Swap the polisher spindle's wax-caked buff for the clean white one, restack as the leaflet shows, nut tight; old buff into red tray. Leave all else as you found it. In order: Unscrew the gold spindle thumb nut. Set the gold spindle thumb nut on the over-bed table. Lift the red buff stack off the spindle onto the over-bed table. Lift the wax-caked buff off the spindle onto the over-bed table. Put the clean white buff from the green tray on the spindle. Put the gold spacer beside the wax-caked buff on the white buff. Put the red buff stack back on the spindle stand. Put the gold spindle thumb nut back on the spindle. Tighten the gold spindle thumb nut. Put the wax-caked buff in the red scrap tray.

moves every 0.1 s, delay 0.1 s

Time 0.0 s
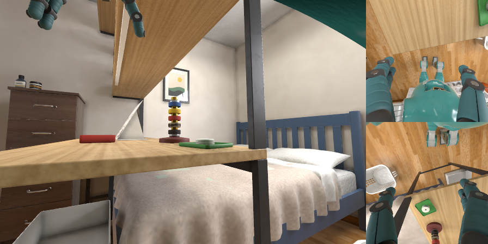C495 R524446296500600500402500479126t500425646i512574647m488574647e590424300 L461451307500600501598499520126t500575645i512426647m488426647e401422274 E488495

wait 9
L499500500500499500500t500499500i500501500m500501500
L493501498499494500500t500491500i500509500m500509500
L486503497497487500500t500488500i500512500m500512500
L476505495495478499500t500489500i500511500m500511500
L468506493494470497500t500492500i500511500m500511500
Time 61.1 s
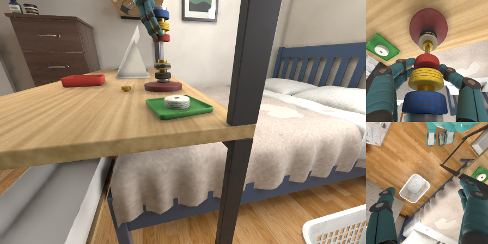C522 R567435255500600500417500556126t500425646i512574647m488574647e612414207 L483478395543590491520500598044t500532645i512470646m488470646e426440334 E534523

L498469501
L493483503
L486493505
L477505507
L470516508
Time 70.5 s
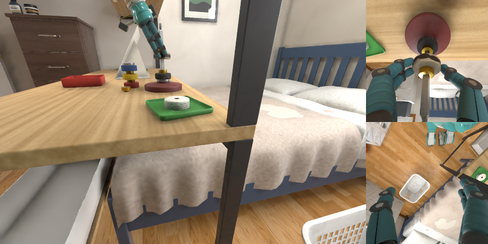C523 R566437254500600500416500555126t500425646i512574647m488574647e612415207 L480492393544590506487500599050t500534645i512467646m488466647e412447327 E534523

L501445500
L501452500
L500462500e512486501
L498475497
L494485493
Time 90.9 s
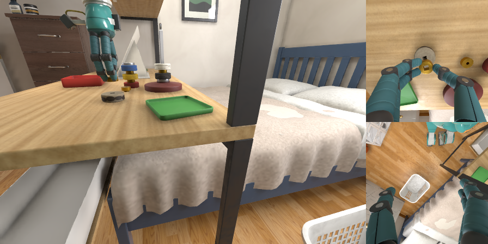C522 R567436255500600500417500556126t500425646i512574647m488574647e612414206 L455506357503600501488500599021t500520645i512482646m488481646e393440312 E534523

L517456523501500492500
L520458527501500492500
L522460530501500492500
L524463531501500492500e524502523
L525465532502500492500e526502523
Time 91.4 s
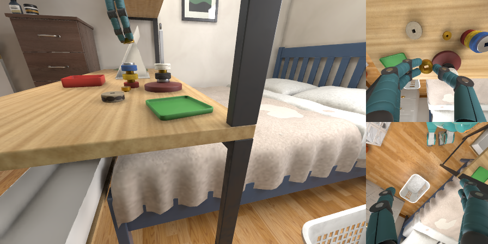C522 R567436255500600500417500556126t500425646i512574647m488574647e612414206 L465482370519598502488501599021t500520645i512482646m488481646e399442319 E534523

L527467533502500492500e530501523
L527473534501500493500e535500524
L529477536502500492500
L528484535502500493500
L523491529501500496500
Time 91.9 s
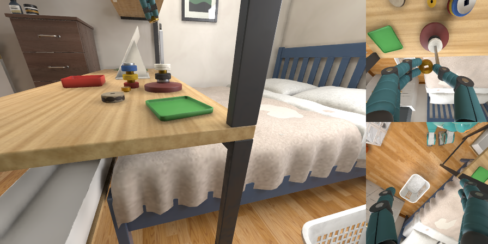C523 R566437254500600500416500555126t500425646i512574647m488574647e612415207 L477468386533594504487501599021t500520645i512482646m488481646e414443328 E534523

L516497520501499498500
L508500510
hold
hold
L499500500
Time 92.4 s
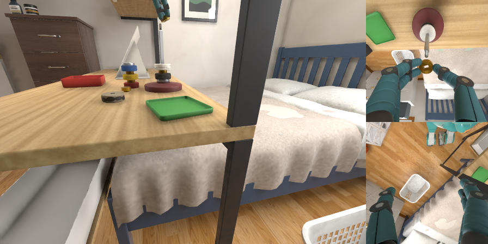C523 R566437254500600500416500555126t500425646i512574647m488574647e612415207 L483467393536593505486500599021t500520645i512482646m488481646e426443333 E534523

hold
hold
L495501499500500501500
L491501499500501502500
L490502499499501503500
L493502499499500505500
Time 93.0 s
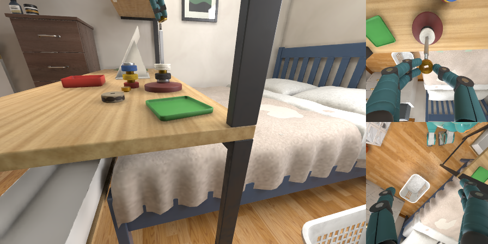C523 R566437254500600500416500555126t500425646i512574647m488574647e612415207 L480467393534594505487500599021t500520645i512482646m488481646e425444332 E534523

L498503499499500508500
L501504499499500512500
L503505500498500515500
L504506501498500516500
L504505501499500513500
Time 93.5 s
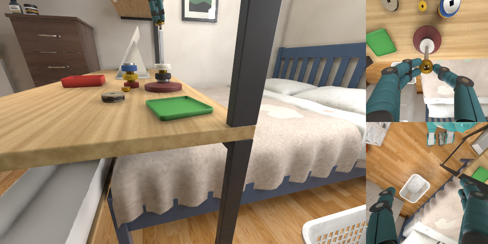C522 R567436255500600500417500556126t500425646i512574647m488574647e612414206 L483469395514599501489500599021t500520645i512482646m488481646e434441337 E534523

L502503500499500508500
L500501500499500504500
hold
hold
L500506500500500502500
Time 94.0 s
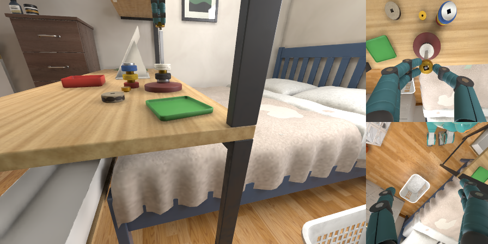C523 R566437254500600500416500555126t500425646i512574647m488574647e612415207 L480471393503600500487500599021t500520645i512482646m488481646e439441335 E534523

L501512500500500503500
L501520500
L500526500500500501500
L499530500
L499530500500500499500
